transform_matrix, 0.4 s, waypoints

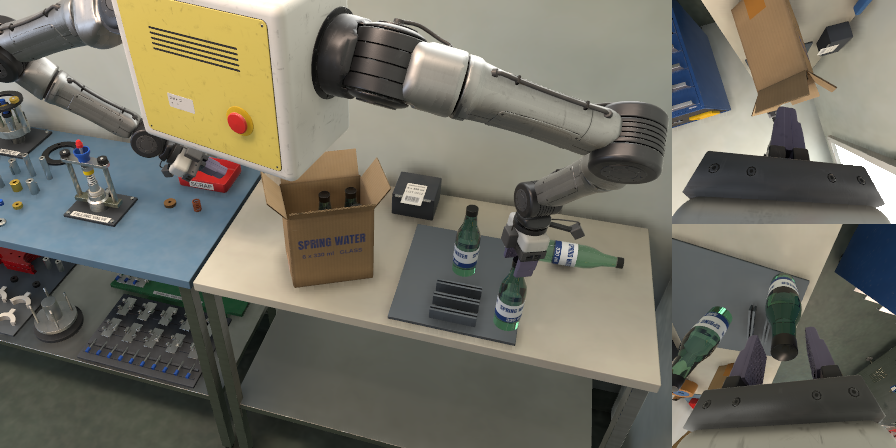R 330 -420 1069, -4 6 -100, -78 -63 0, 50. L 187 259 1169, 41 -70 -58, 89 16 44, 0. Base. Camera -701 -592 2039, 64 39 -66, 50 -87 -3
right matrix: 0.624 -0.780 -0.044 0.330 -0.778 -0.626 0.055 -0.420 -0.071 0.000 -0.997 1.069; gripper: 0.050
left matrix: 0.218 0.885 0.410 0.187 0.693 0.156 -0.704 0.259 -0.687 0.438 -0.580 1.169; gripper: 0.000
base: 0.000 0.000 0.000

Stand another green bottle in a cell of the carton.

right matrix: 0.624 -0.780 -0.042 0.330 -0.778 -0.626 0.054 -0.420 -0.069 -0.001 -0.998 1.069; gripper: 0.010
left matrix: 0.218 0.885 0.410 0.187 0.692 0.156 -0.705 0.258 -0.688 0.438 -0.579 1.169
